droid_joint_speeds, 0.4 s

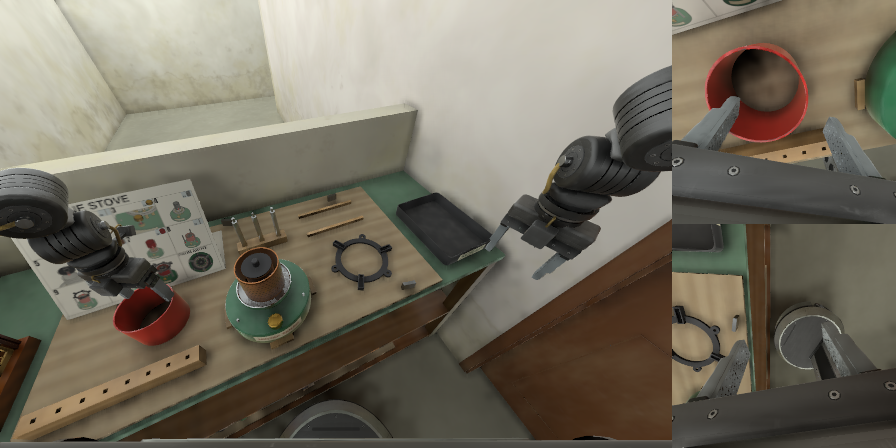R joints 136 54 -124 131 -77 22 32, 400 -359 284, 0 0 -100, -77 -64 0, 79. L joints 120 68 -130 124 -74 2 -41, 390 448 156, 1 0 -100, -6 -100 0, 91. Torso joints 753. Base. Head 0 45. Camera 131 0 652, 70 0 -71, 0 -100 0

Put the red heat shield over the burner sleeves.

[0.00, 0.00, 0.00, 0.00, 0.00, 0.00, 0.00, 0.28, -0.05, 0.14, -0.03, -0.16, 0.00, -0.02, -0.30, 0.17, 0.000, 0.000, 0.000, 0.000, 0.00, 0.00]
